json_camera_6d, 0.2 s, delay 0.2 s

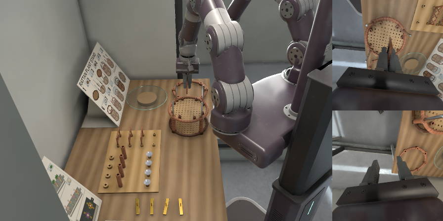R 296 -237 1465, 5 77 64, -97 20 -16, 46. L 94 -114 1327, 3 77 63, -99 -4 10, 9. Base. Camera 1010, -5 -77 -63
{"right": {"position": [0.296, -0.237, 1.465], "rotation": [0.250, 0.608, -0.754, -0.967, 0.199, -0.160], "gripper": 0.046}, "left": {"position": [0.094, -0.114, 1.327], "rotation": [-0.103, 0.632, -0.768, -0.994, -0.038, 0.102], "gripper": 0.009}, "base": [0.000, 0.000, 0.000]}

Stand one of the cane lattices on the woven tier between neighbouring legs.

{"right": {"position": [0.296, -0.237, 1.464], "rotation": [0.250, 0.608, -0.753, -0.967, 0.198, -0.161], "gripper": 0.046}, "left": {"position": [0.168, -0.084, 1.368], "rotation": [-0.129, 0.635, -0.762, -0.990, -0.044, 0.132], "gripper": 0.000}, "base": [0.000, 0.000, 0.000]}
